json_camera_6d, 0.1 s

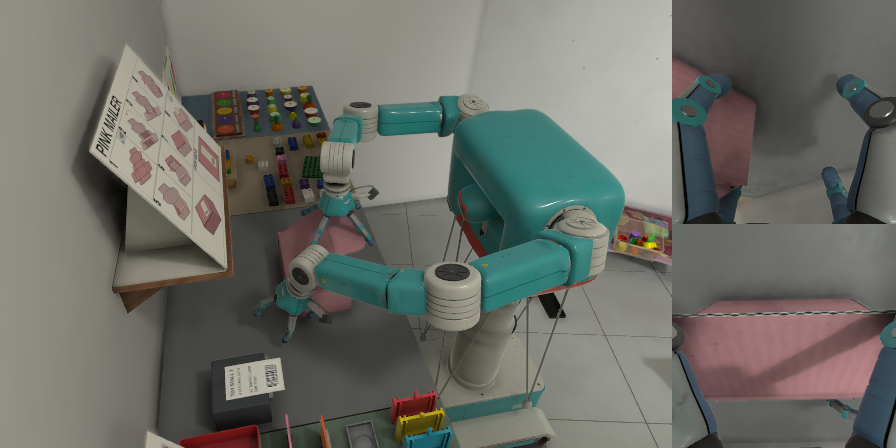R 0 20 1197, -1 77 64, -57 52 -64, 126, tips 0 -100 104, 102 0 103, 0 101 104, -100 0 105. L -121 209 1134, -33 58 74, 11 80 -58, 110, tips 0 61 123, 62 0 123, 0 -62 123, -61 0 123. Base. Camera 1721, 0 -77 -64
{"right": {"position": [0.000, 0.020, 1.197], "rotation": [0.824, 0.368, -0.431, -0.566, 0.520, -0.639], "gripper": 0.126, "thumb": [0.000, -0.100, 0.104], "index": [0.102, 0.000, 0.103], "middle": [0.000, 0.101, 0.104], "ring": [-0.100, 0.000, 0.105]}, "left": {"position": [-0.121, 0.209, 1.134], "rotation": [0.936, 0.109, 0.335, 0.115, 0.805, -0.582], "gripper": 0.110, "thumb": [0.000, 0.061, 0.123], "index": [0.062, 0.000, 0.123], "middle": [0.000, -0.062, 0.123], "ring": [-0.061, 0.000, 0.123]}, "base": [0.000, 0.000, 0.000]}

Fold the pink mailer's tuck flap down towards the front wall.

{"right": {"position": [-0.007, 0.023, 1.197], "rotation": [0.824, 0.369, -0.430, -0.566, 0.520, -0.639], "gripper": 0.126, "thumb": [0.000, -0.101, 0.103], "index": [0.101, 0.000, 0.103], "middle": [0.000, 0.101, 0.103], "ring": [-0.101, 0.000, 0.103]}, "left": {"position": [-0.121, 0.210, 1.134], "rotation": [0.936, 0.111, 0.335, 0.113, 0.804, -0.583], "gripper": 0.109, "thumb": [0.000, 0.061, 0.123], "index": [0.061, 0.000, 0.123], "middle": [0.000, -0.062, 0.123], "ring": [-0.062, 0.000, 0.123]}, "base": [0.000, 0.000, 0.000]}
